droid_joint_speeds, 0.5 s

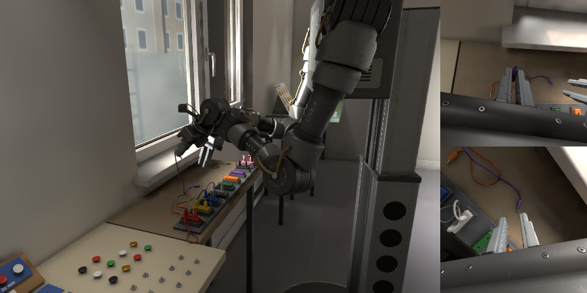R joints 12 -3 -20 101 2 -95 -30, 510 -103 849, 30 9 -95, 73 -67 16, 22. L joints 16 4 -39 111 19 -80 0, 549 55 941, 65 -21 -73, -35 -93 -5, 8. Torso joints 831. Base. Camera 217 994 1235, 19 -94 -27, -98 -19 -2

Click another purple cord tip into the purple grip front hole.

[-0.01, 0.01, -0.01, 0.02, 0.00, -0.01, 0.01, 0.80, 0.00, 0.02, -0.02, 0.02, 0.01, -0.01, 0.01, 1.00, 0.000, 0.002, 0.000, -0.010]
